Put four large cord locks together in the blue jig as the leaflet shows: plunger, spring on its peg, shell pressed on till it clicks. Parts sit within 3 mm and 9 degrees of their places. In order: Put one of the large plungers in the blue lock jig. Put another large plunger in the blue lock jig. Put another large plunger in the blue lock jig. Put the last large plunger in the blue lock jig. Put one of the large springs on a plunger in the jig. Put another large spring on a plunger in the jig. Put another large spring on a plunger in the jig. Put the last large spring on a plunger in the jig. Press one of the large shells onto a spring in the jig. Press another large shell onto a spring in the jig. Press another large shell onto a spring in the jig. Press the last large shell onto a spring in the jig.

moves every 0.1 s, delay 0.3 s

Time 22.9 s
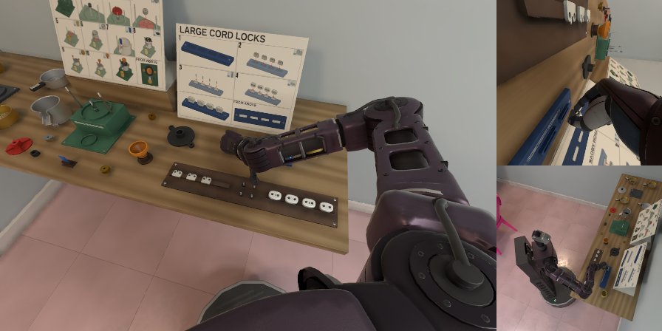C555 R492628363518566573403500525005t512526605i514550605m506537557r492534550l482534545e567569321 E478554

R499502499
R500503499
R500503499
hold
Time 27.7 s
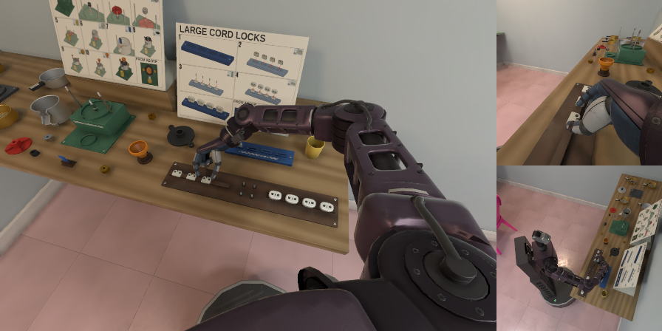C555 R471628334482576438403498525020t512517605i512562606m506537562r492534555l482533550e554574324 E478554

R500505498
R500504498
R500504499
R500503499
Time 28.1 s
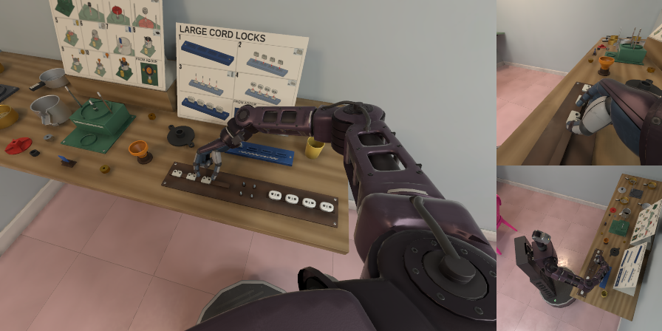C555 R471630334482577438403498525020t512517605i512562606m506537562r492534555l482533550e554575324 E478554

hold
hold
hold
Rt500507500i500494500
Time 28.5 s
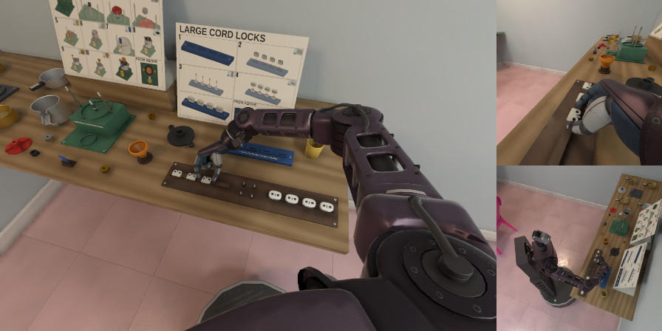C555 R471631334482576438403498525020t512517605i512562606m506537562r492534555l482533550e553576324 E478554

hold
R499500499t500507500i500494500
Rt500505500i500494500
Rt500505500i500494500
Rt500500499i501493500
Rt500502499i500497499
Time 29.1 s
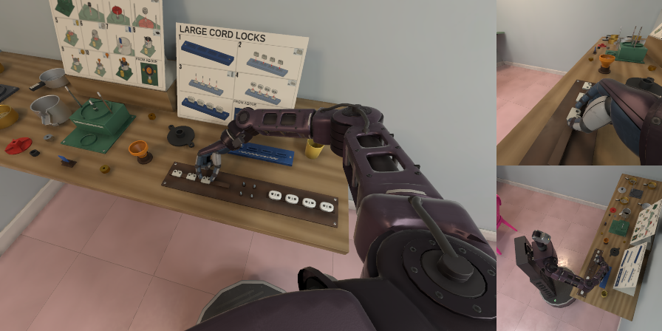C555 R471631334482577438403498525011t512523605i513556606m506537562r492534555l482533550e553576324 E478554

Rt500506498i501494498l500500499
R500500499t501511497i502491496m500500497r500500497l500500498
Rt500508498i501493498l501500498
Rt500506499i501495499l501500498
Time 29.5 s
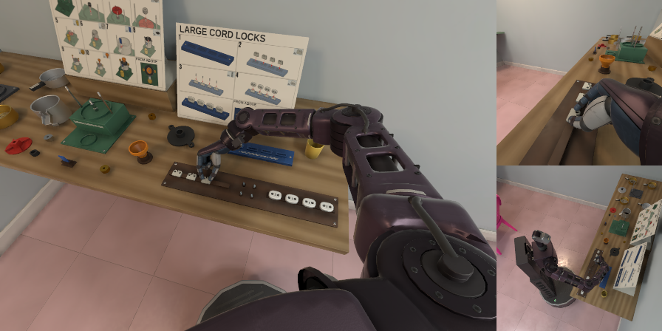C555 R471631334482577438403498525006t513526604i513551606m506537562r492534555l482533550e553576324 E478554

Rm500500497r500500498l500500498
hold
Ri500495498l500501499
hold
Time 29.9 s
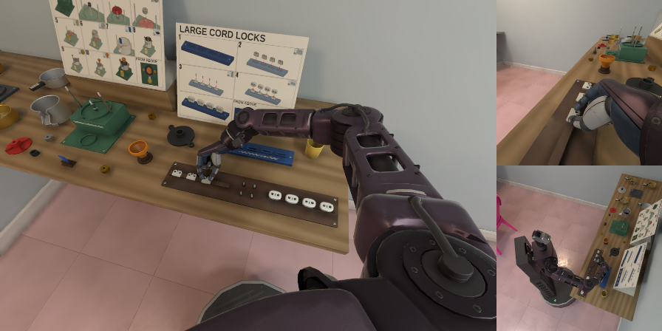C555 R471631334483577438403498525005t513526604i513551606m506537559r492534553l483533548e553576324 E478554

R499497499503501499500
R499493498508501498500
R501490499513500497500e508478504
R504490501516500496500
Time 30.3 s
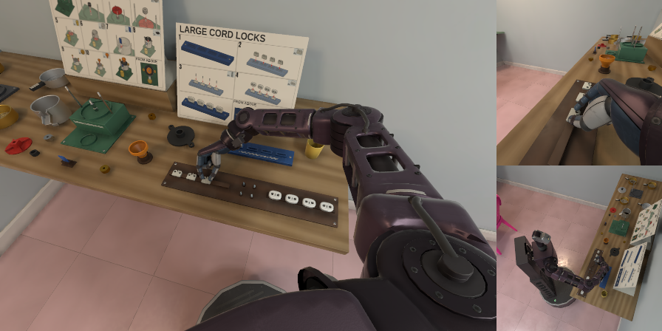C555 R471631334483577438403498525005t513527605i513551606m506537557r492534551l482533546e553576324 E478554

R507492503517500495500
R509492505518500495500
R511492507519500495500t500506498i501494498
R513492507518500495500t500507498i501493498r499501499l500500499
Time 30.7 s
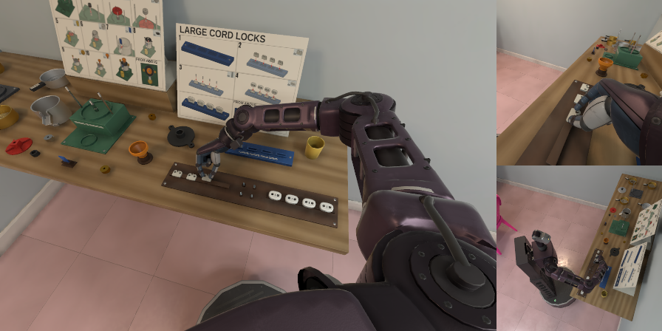C555 R472629334486587452403498525005t513526605i513551605m506537557r492534551l482534546e556568325 E478554

R514493509518500496500t500508498i501492498m500500499
R515494510518500496500t501509497m500500498r500501498l500501498e507474499
R517495510518500495500t501508498m500500498
R518495510518500495500t501507498i501493498
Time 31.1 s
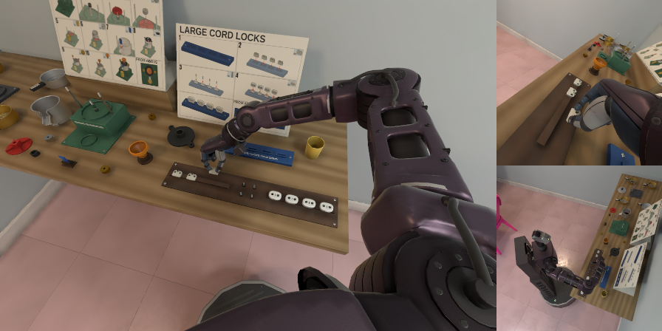C555 R477626338492597477403498525005t513526605i513551605m506537557r492534551l482534546e560557325 E478554

R518496511518500495500t500506498i501494498
R517497512518501495500t500505499i501495499l500500501
R517498512518501495500m500500501r500500501l500499501
R517499512519500495500m500500502
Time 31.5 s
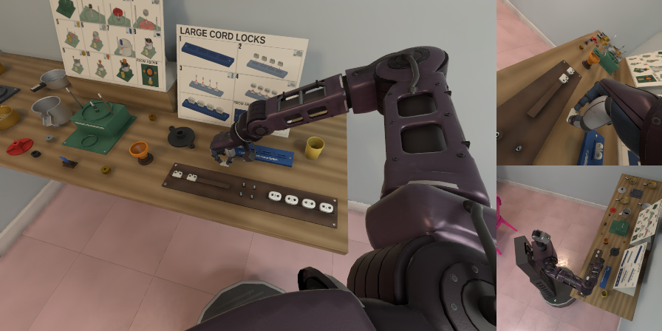C555 R484625344498600503403498524005t513527605i513551606m506537555r492535549l482535544e565550324 E478554

R517500511519500495500
R516501511519500495500
R515503510518500495500
R514505509518500495500
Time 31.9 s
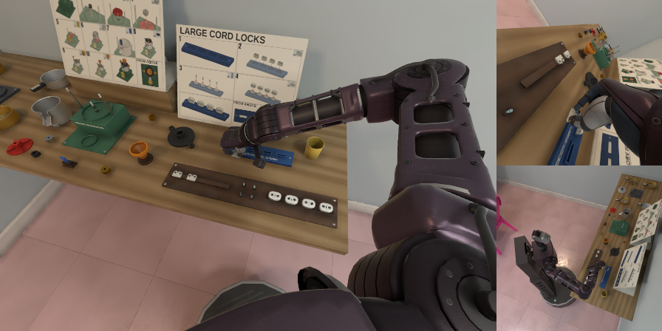C555 R492624350505595530403498524005t512527605i513551606m506537556r492535550l482534545e572553321 E478554

R512506508519500496500
R510507506519500496500e503516496
R508508504517501496500e500514498
R505510503514501496500
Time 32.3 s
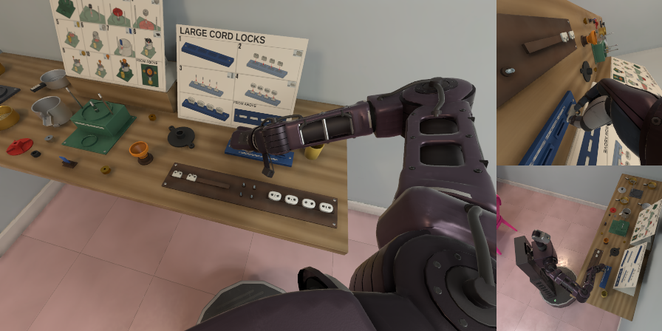C555 R499625356512583554403498524005t512527605i513551606m506537557r492535550l482534545e576559318 E478554

R502508501509500497500
R501504500
R500501500
hold
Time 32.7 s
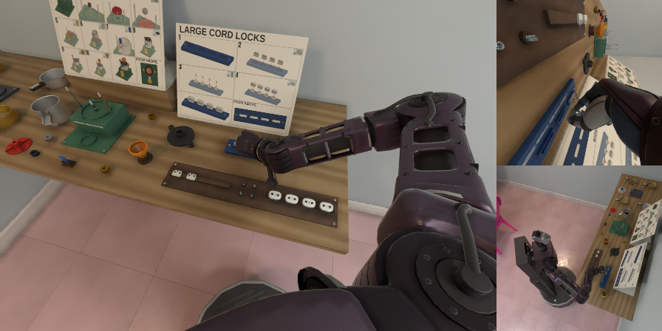C555 R503627359517567572403498525005t512527605i513551606m506537557r492535550l482534545e577565317 E478554

hold
R499502499502502500500
R499504499503503501500
R499504500503502501500
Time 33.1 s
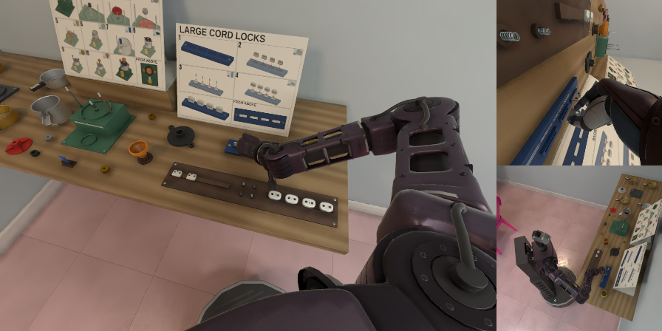C555 R504628359517564574403498524005t512527605i513551606m506537557r492535550l482534545e577566317 E478554

R499504500
R499503499
R499502499
R499502499
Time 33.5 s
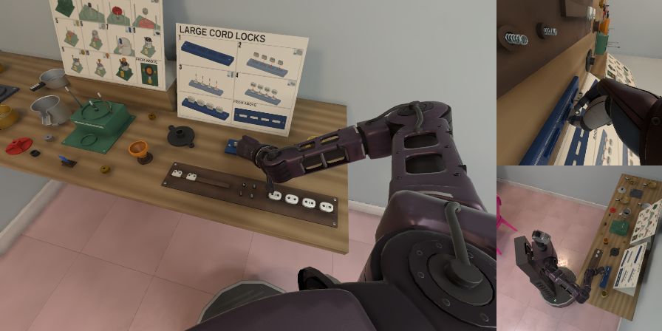C555 R504630360519562576404496527005t512527605i513551606m506537557r492535550l482534545e576568317 E478554

R500503499
hold
hold
hold
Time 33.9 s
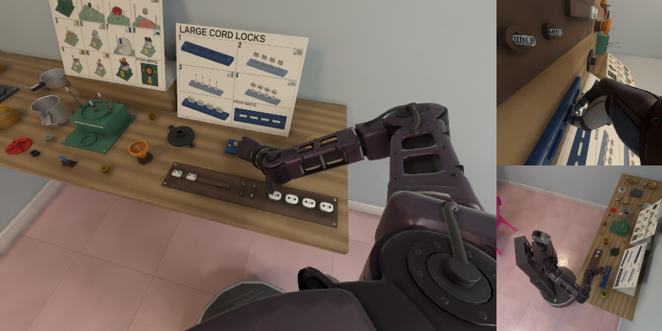C555 R503631359519562576404496527005t512527605i513551606m506537557r492535550l482534545e575569317 E478554

Rt501504499i500497498m500500501r500499501l501500501
Rt501498499i500502499m500500502r500499502l501499502
R499500499t501492500i500508500r500499504l501498503
Rt501490500i500510500m500500502r500499504
Rt500490500i499508500r500500503
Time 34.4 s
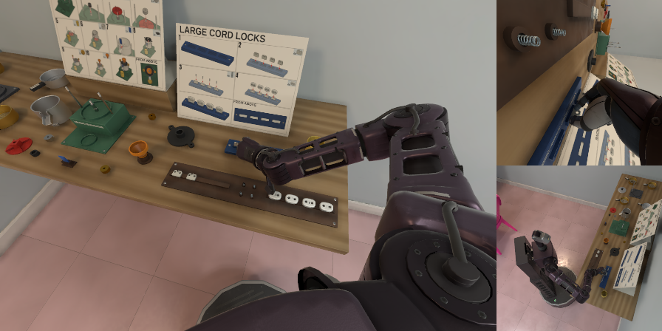C555 R504632359519562576404496527005t512527605i513551606m506537557r492535550l482534545e575569317 E478554

Rt500495500m499500504l500500501
hold
Rm500500502
Rt500501500l500501501
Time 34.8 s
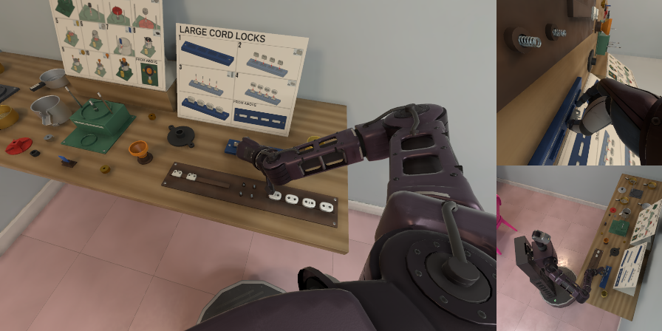C555 R503632359519562576404496527018t513518604i513560605m506537559r492534555l483532548e575569317 E478554

R499499499
R499498498
R499496497
R499492496497500500500
R498487495492500502500
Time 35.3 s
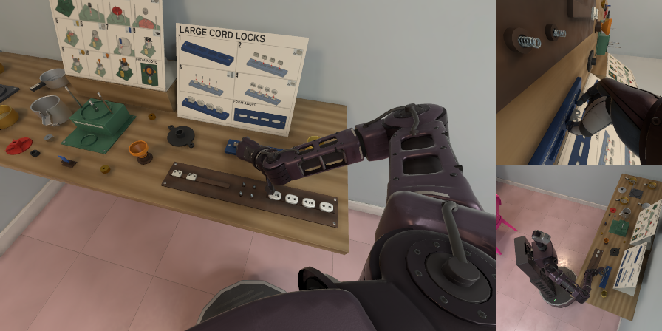C555 R503632359519562576404496527020t512517604i512562605m505537562r492534555l482533550e575569317 E478554

R496486494487500503500
R493489495484499504500
R489492495482499505500
R486494495482500505500
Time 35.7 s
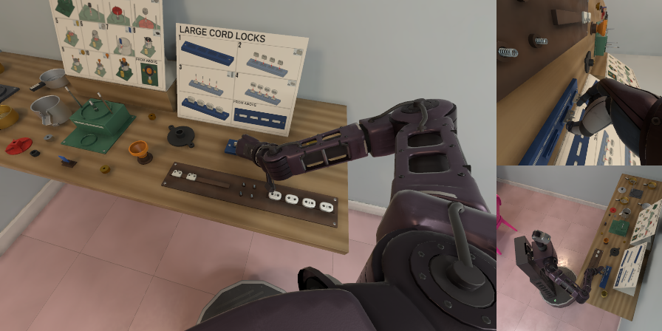C555 R503628357518568571404496527020t512517604i512562605m506537562r492534555l482533550e576567317 E478554

R483494494482499505500
R482495492482499505500e489483508
R480496491482499505500
R478497491481499505500
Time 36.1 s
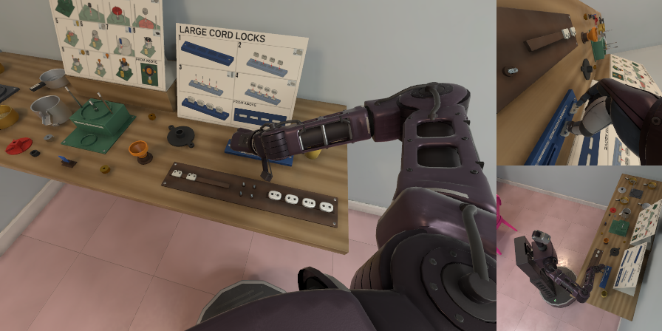C555 R498625355512585551404497527020t512517604i512562605m506537562r492534555l482533550e576560318 E478554

R477498491481499504500
R475498490481499504500
R475499489482500505500
R475500489482500505500
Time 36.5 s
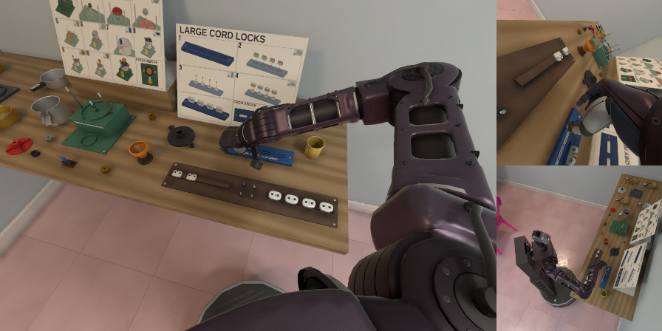C555 R489625351504596526404497526020t512517604i512562605m506537562r492534555l482533550e570554322 E478554

R476500490482499505500
R476501490482500505500
R476502489481500505500
R477502489481499505500
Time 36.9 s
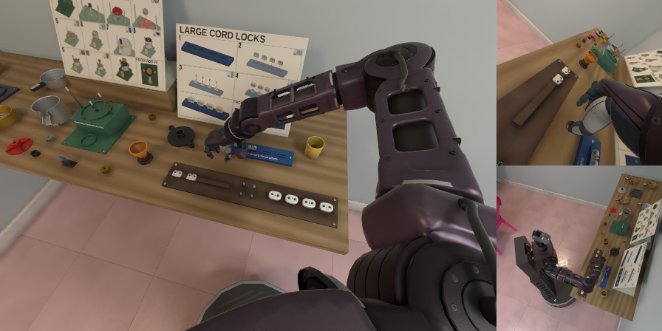C555 R478625346498600499403498526020t512517604i512562605m506537562r492534555l482533550e559549326 E478554

R479503491482499505500
R481504492482499505500
R483505493482500505500
R485506493481500506500
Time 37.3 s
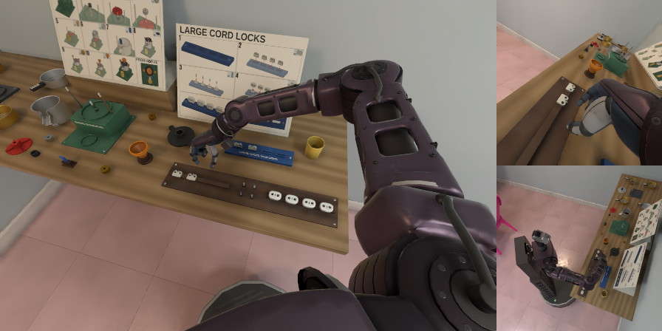C555 R468625341491596472403498526020t512517604i512562605m506537562r492534555l482533550e553557328 E478554

R488507494483500505500
R492507496487499504500
R495505497492500502500
R497502498496500501500
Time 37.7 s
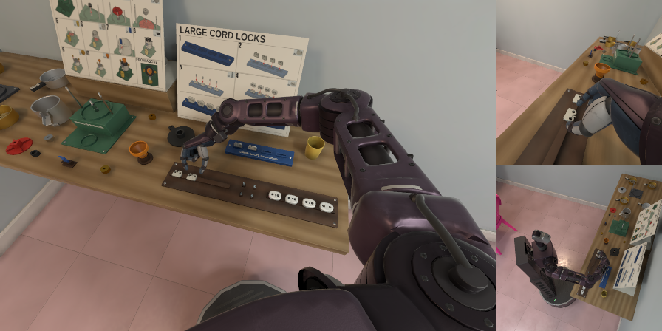C555 R461628338484583447403498525020t512517604i512562605m506537562r492534555l482533550e547569327 E478554

R499500499
hold
hold
R500502499
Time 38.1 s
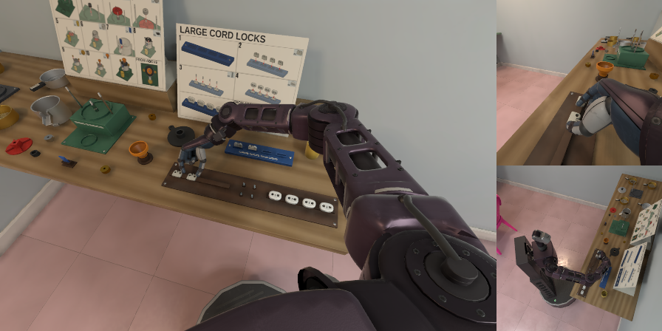C555 R459629337482576438403498525020t512517604i512562605m506537562r492534555l482533550e542575325 E478554

R500504499
R499505499
R499504499
R499503499
R500503499
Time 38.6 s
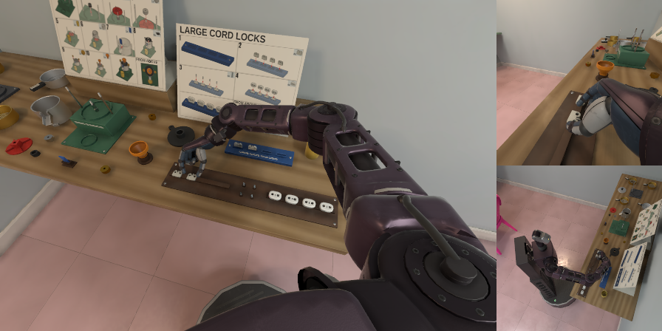C555 R460630337482577438403498525020t512517604i512562605m506537562r492534555l482533550e542576325 E478554

hold
hold
hold
Rt500505500i500495500
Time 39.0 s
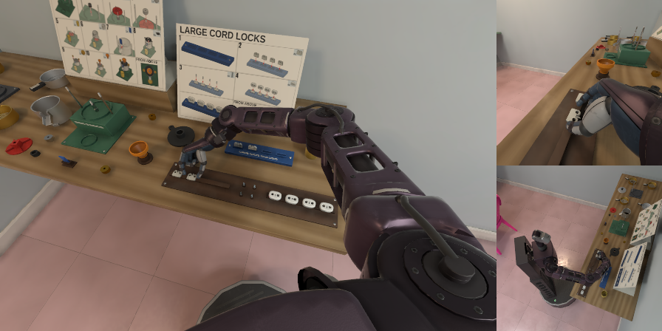C555 R459632337482577438403498525020t512517604i512562605m506537562r492534555l482533550e541577325 E478554

hold
Ri500495500
Rt500504500i500495500
Rt500504500i500495500
Rt500504500i501495500
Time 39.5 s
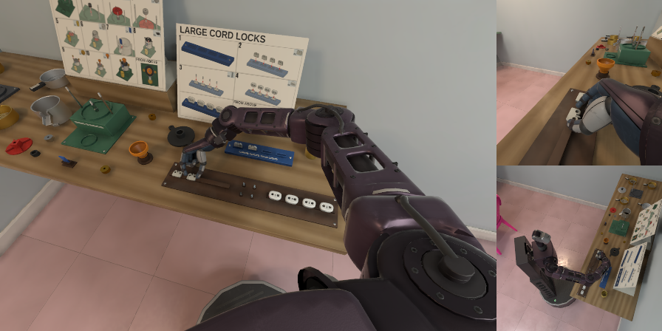C555 R459632337482577438403498525014t513521604i512558605m506537562r492534555l482533550e541577325 E478554

Rt500499500i501494500
Ri501494500
Rt500502499i500498499
Rt500507499i500496498m500500498r500500499l500500499
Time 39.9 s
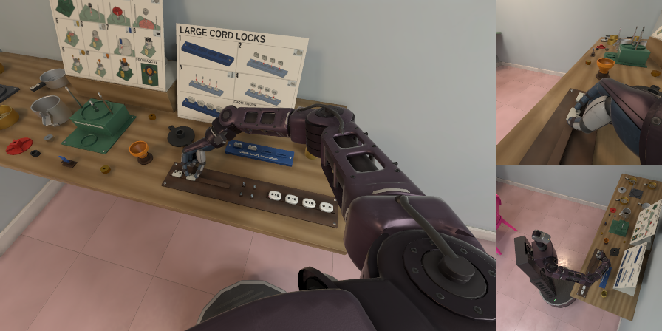C555 R459632337482577438403498525008t513524604i513553606m506537562r492534555l482533550e541577325 E478554

Rt500506499m500500497r500500498l500500498
Rr500500497
Rm500500497l500500498
Rr500500498
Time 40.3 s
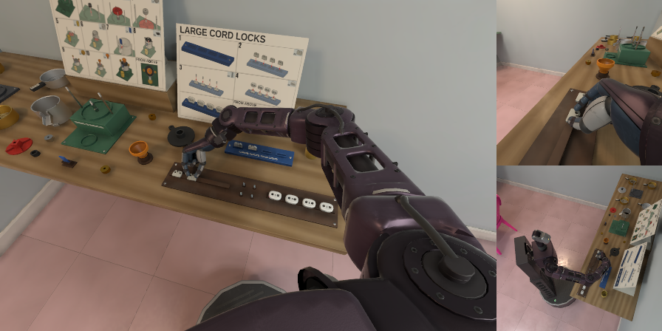C555 R459632337482577438403498525006t513525604i513550605m506537561r492534555l482533549e541577325 E478554

Rl500501499
R499497498503500499500
R499493498508500498500
R502490499513500497500e511477506
R507490500516500496500
R513491502518500495500
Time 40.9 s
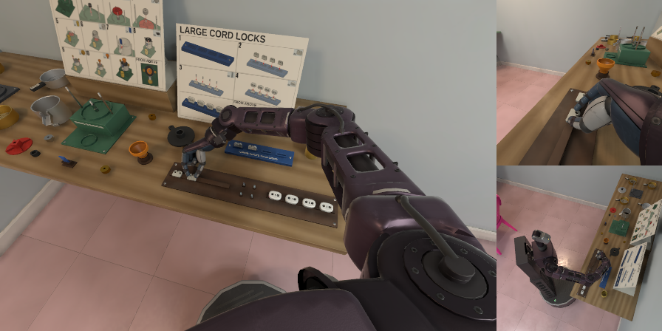C555 R459632337483578439403498525006t513525604i513550605m506537558r492534552l482533547e542576325 E478554

R516492503518500495500t500505499i501495499m500500499r499501499l500500499
R519492504518500495500t500506498i501494498m500500498
R522493505517500495500t500507498m500500498r500501498l500501498
R525493506518500495500t501508498i501493498m500500498r500500498
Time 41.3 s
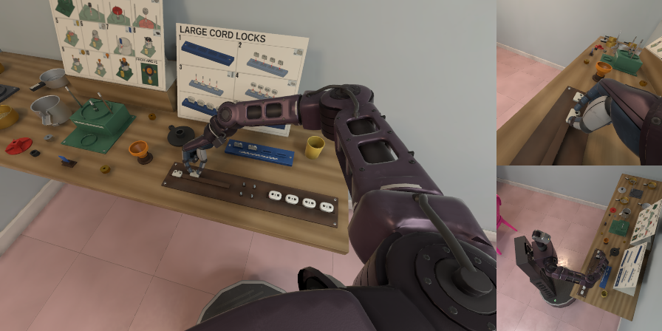C555 R463628338487590458403498525006t513525604i513550605m506537558r492534551l482534547e547566327 E478554

R528494507518500495500t501509498i501492497m500500498r500501498l500501498
R529494507518500495500m500500498r500501498e521483494
R529495507517500495500m500500498e529501491
R530496508518500495500m500501498l500500499e532507489
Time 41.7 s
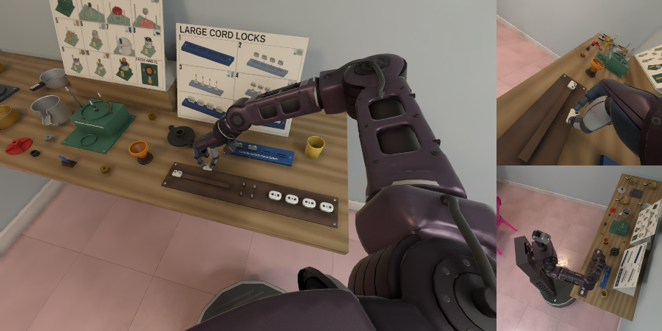C555 R472626341494598484403498525006t512525604i513550605m506537556r492535550l482534545e554552327 E478554

R531497509518500494500t501508498i501493498r500500499
R530498509518500494500t501509498
R529499508519500495500t501508498
R529500508518500495500t501504499i501496499m500499501
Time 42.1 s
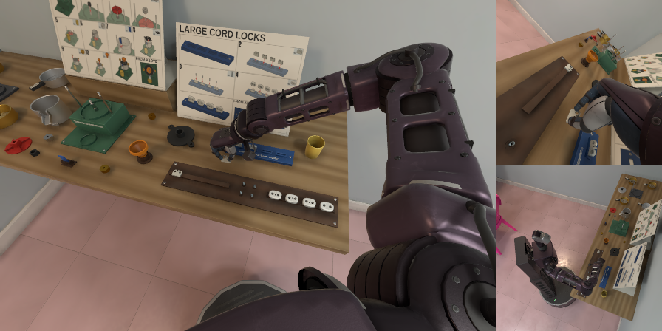C555 R486623346501599510403498524006t513525604i513550605m506538553r492536548l482535543e566549324 E478554

R528502508518500495500t500503499i500497499m500499502r500500502l501499502
R525503507518499495500m500499503r500499502
R524505506519500494500r500499503l501499502
R521506506518500495500m500500502
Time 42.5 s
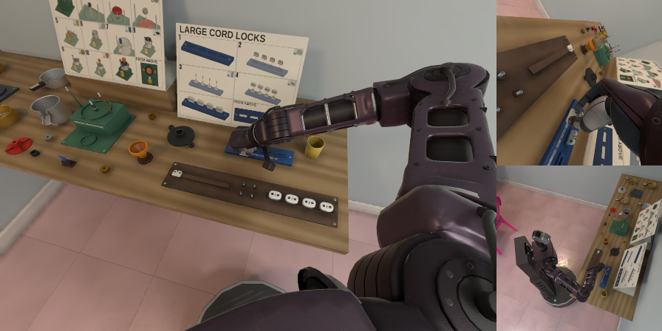C555 R499623351508593536403499524006t513525604i513550605m506538553r492536547l481535543e577553318 E478554

R518508505518500495500
R514509503517500495500
R509510501514500496500
R505508501509500498500
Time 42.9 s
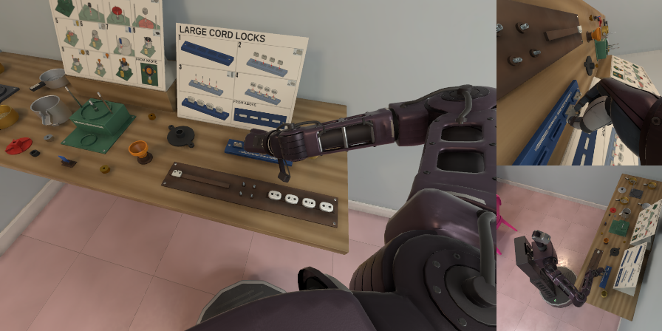C555 R510625355514579559403500524006t513525604i513551605m506537556r492535550l482534545e585559312 E478554

R502504500504500499500
hold
hold
hold
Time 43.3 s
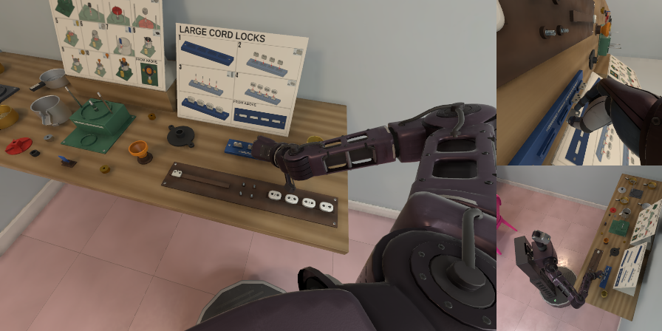C555 R514628356518565573403500524006t513525604i513551605m506537556r492535550l482534545e586564310 E478554

R499501500502502501500
R499503500503504502500
R499504500
R499504500
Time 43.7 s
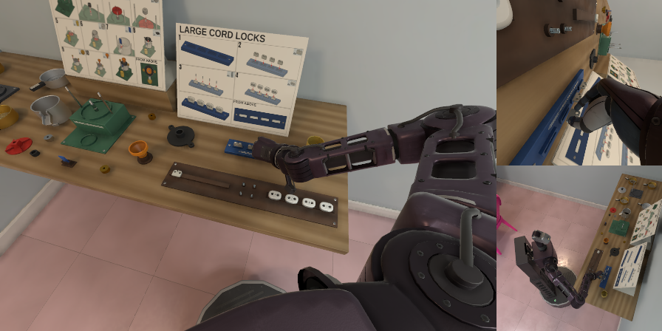C555 R515628356519564574403500524006t513525604i513551605m506537556r492535550l482534545e586565310 E478554

R499503500
R499503499
R499503499
R499502499
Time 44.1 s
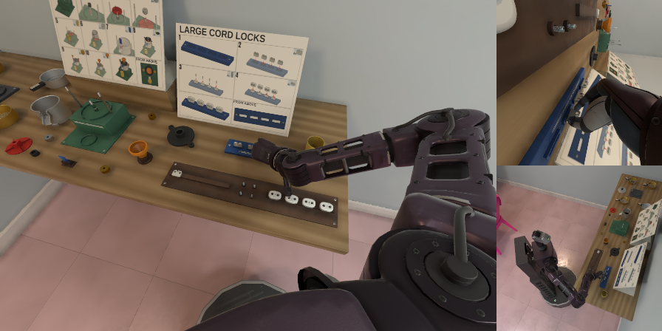C555 R515630357520563575404498527006t513525604i513551605m506537556r492535550l482534545e585567310 E478554

R499501499
hold
hold
Rm499500501l500500501
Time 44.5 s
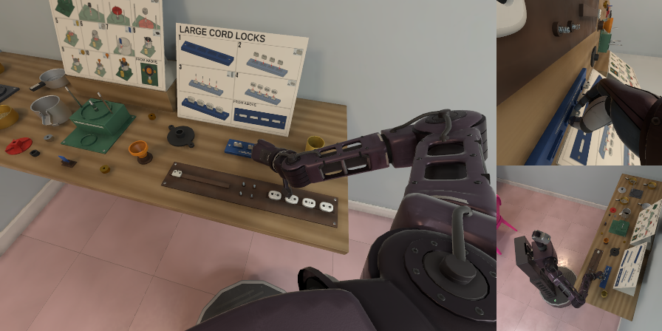C555 R515631357520563575404498527006t513525604i513551605m506537556r492535550l482534545e585567310 E478554

Rt500501500i500500499m499500502r500500502
Rt500495500i500507500m500499503r500500503l500500501
Rt500492500i499511500m500499504l500500501
Rt500492500l500500501
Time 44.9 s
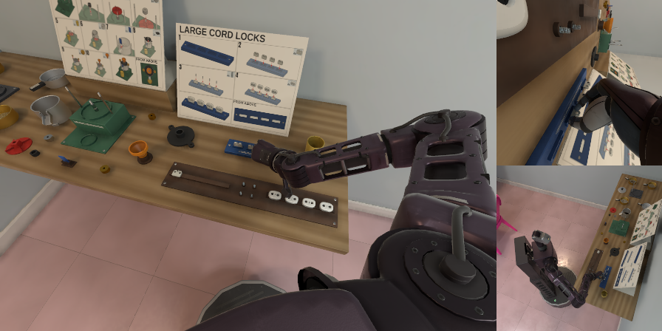C555 R515631357520563575404498527006t512525604i513551605m505537557r492535551l482534546e585568310 E478554

Rm500500502r500500502l500500501
Ri500502500m500501502l500500501
Rl500500501
Rr500499501l500500501
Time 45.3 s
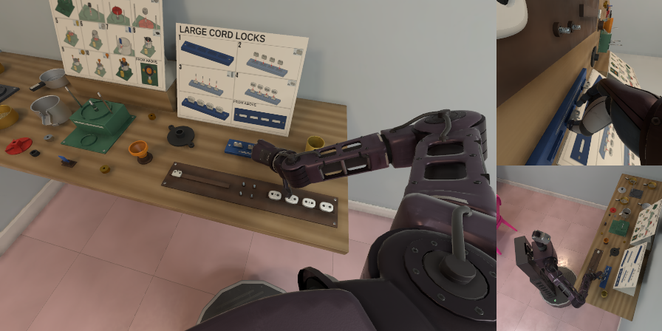C555 R515631357520563575404498527018t512518604i512561605m505536561r492535553l482534547e585568310 E478554

Rl501499502
hold
R499497497l500500501
R499494496
R498490495495500501500e503490500
R497486495489500503500e505485499
R493487495485500504500e503483501
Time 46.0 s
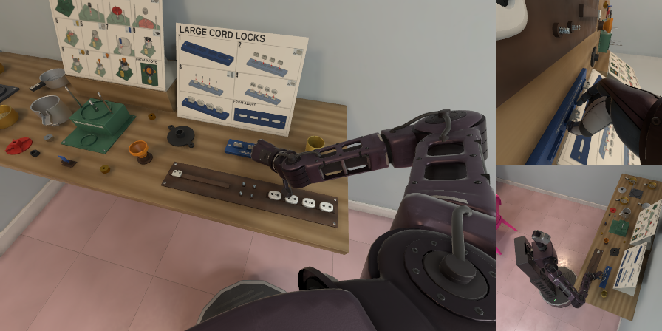C555 R515631356520563575404498527020t512517604i513562605m505537563r492534556l482533550e585567310 E478554

R487491496483499505500
R480493497482499505500
R477494497482500505500
R473495496482500505500
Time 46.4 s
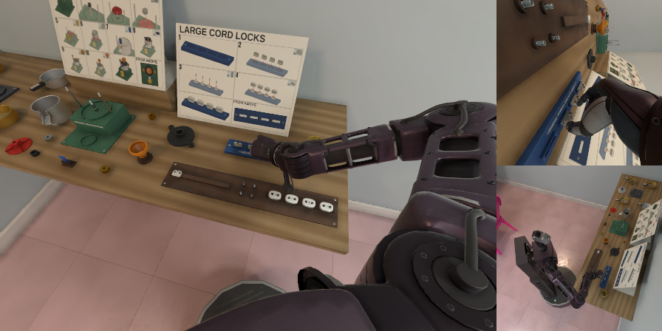C555 R513627354518573566404498528020t512517604i513562605m505537563r492534555l482533550e586562310 E478554

R470496495482499505500
R468496494482499505500
R466497493482499505500e471486517
R464498493482499505500
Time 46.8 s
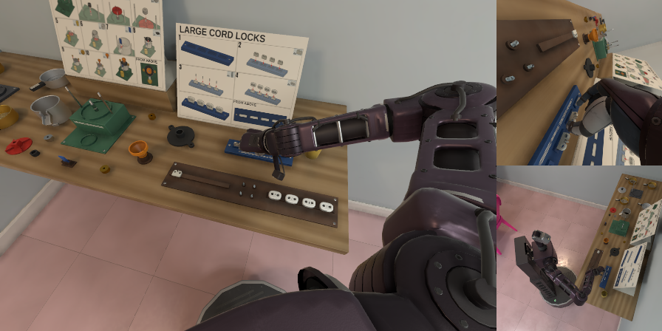C555 R504625352511589544404498527020t512517604i513562605m505537563r492534555l482533550e581557315 E478554

R463499493481500505500
R463500493482500505500
R462500493482500505500
R463500493482500505500
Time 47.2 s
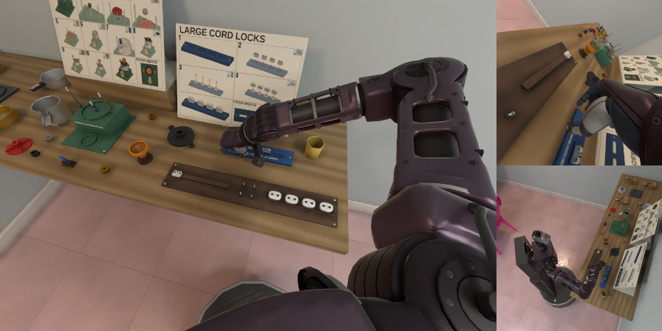C555 R489624349504598519403499526020t512517604i513562605m505537563r492534555l482533550e568552323 E478554

R463501493482500505500
R465502493482499505500
R467503493482499506500
R470504493482500506500
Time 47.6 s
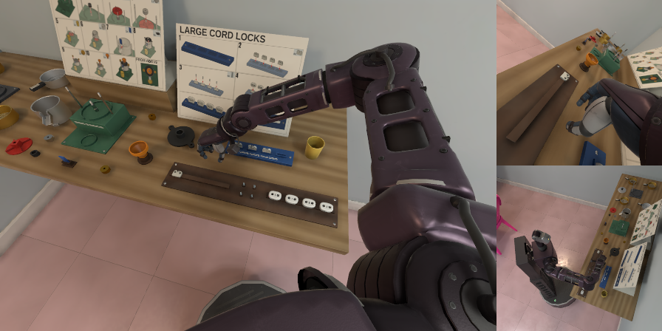C555 R473625345497600492403499526020t512517604i513562605m505537563r492534555l482533550e554551328 E478554

R472505494482500506500
R476505495482500506500
R480506496483500505500
R485507497485499504500
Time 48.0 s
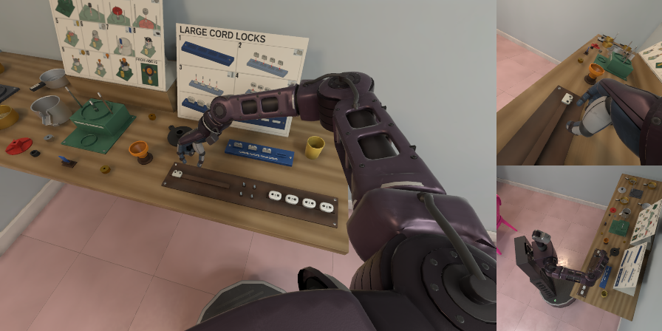C555 R458626342489593465403499526020t512517604i513562605m505537563r492534555l482533550e543564328 E478554

R489507497489500503500
R494504498494500502500
hold
hold
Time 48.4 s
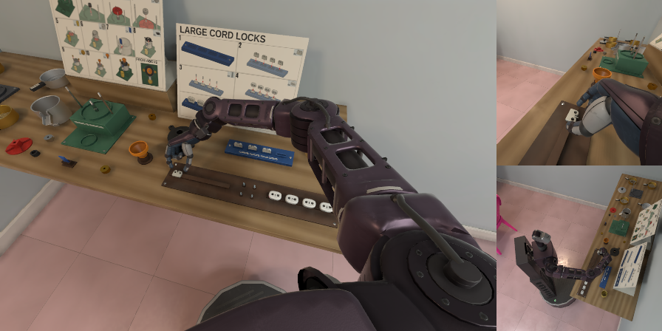C555 R450628340483580443403498525020t512517604i513562605m505537563r492534555l482533550e532575326 E478554

hold
hold
R499502499
R499504499
